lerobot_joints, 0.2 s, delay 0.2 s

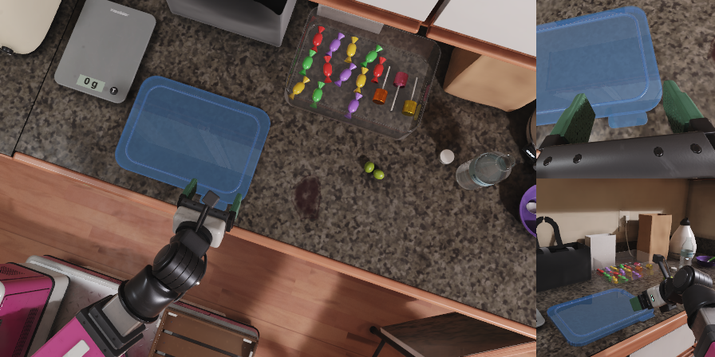R joints -59 107 1 29 28 -61 145, 225 612 66, 2 80 -59, 100 0 2, 85. Camera 366 541 1043, -5 14 -99, 95 32 0
{"j1.pos": -58.6, "j2.pos": 107.4, "j3.pos": 0.9, "j4.pos": 28.9, "j5.pos": 27.6, "j6.pos": -60.9, "j7.pos": 145.0, "grip.pos": 91}

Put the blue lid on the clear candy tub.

{"j1.pos": -58.6, "j2.pos": 106.0, "j3.pos": 2.1, "j4.pos": 12.2, "j5.pos": 27.9, "j6.pos": -61.0, "j7.pos": 144.8, "grip.pos": 91}
